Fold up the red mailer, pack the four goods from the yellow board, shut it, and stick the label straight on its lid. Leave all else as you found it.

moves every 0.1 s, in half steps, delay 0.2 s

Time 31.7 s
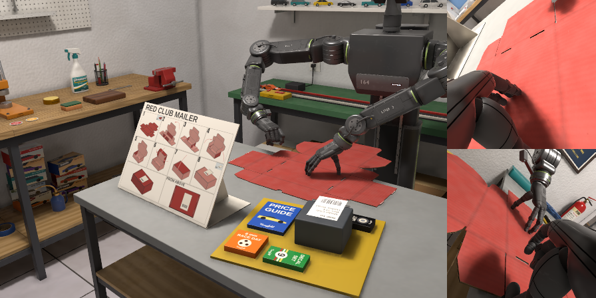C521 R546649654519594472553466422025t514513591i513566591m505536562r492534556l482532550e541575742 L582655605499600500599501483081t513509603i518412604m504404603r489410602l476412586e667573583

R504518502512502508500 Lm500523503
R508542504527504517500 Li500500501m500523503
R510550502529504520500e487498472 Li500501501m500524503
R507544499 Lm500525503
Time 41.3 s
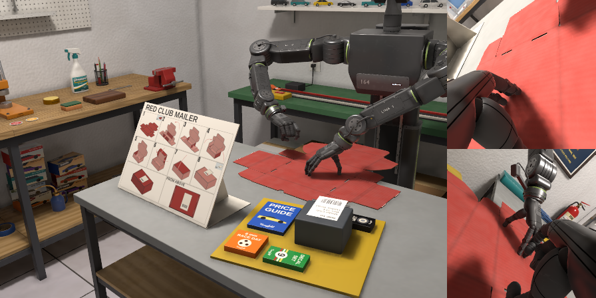C521 R560641645520592467549461422025t513513590i513566591m505536562r492534556l482532550e540575741 L582656605500600500598500483081t511509602i518411604m503401602r490410602l476412586e666573583

R450514546509500505500 Lm500519504
R445550550 Lt506497501m500520504
R455572542504500502500 Lm500521504
R475562526 Lm500522504
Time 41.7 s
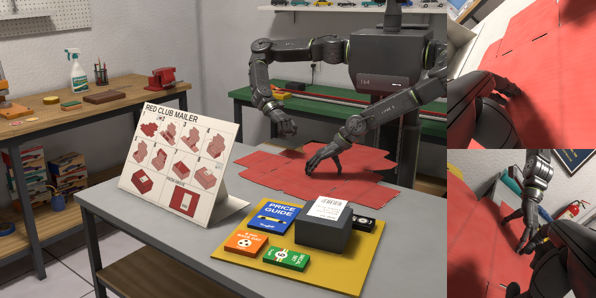C521 R557639647519593469549464421025t514513591i513566591m505536562r492534556l482532550e541574744 L582656605499600500598501482081t511510602i518411604m503403603r490410602l476412586e666573583

Lm500523504
Lm500523504
R500502500 Lm500524504
Lm500525503
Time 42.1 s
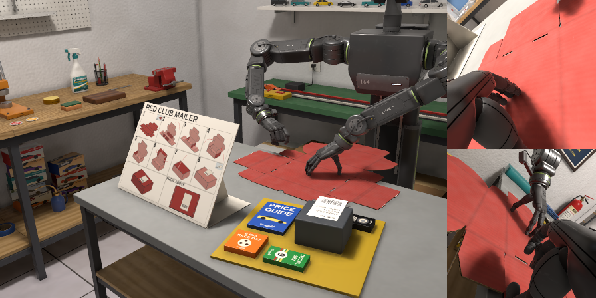C521 R551649653518594471549465420025t514513591i513566591m505536562r492534556l482532550e541575743 L582655605498600500598502482081t512510602i517411604m503405604r490410602l476412586e667573583

Lm500526503
Li501500500m500527503
Lm500528502
Lm500528502
Lm500529502
hold
Lt505496501m500528502
Lm500529501
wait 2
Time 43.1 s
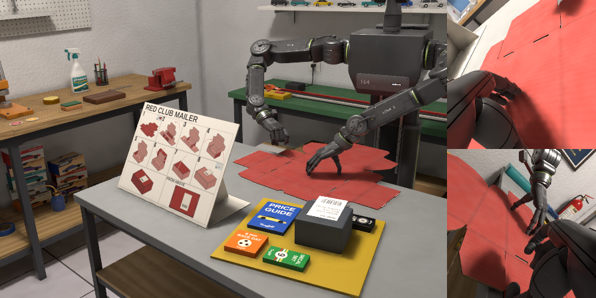C521 R551649653518594471549466420025t514513591i513566591m505536562r492534556l482532550e541575743 L582655605497600500598503482081t512510602i518411604m503410605r490410602l476412586e667573582

Lm500528501
Lm500528501
hold
hold
Lm500527501
hold
hold
hold
hold
Lt504497501m500526502
hold
hold
hold
hold
hold
hold
hold
Lm500525501
hold
hold
hold
hold
Lm500524501
hold
hold
hold
hold
hold
hold
hold
Lm500523501
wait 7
Lm501522501
hold
hold
Lm500522502
hold
hold
hold
Lm500522502
hold
hold
hold
Lm500521502
hold
hold
hold
hold
hold
R512516511500502500500
R523530522500504500500
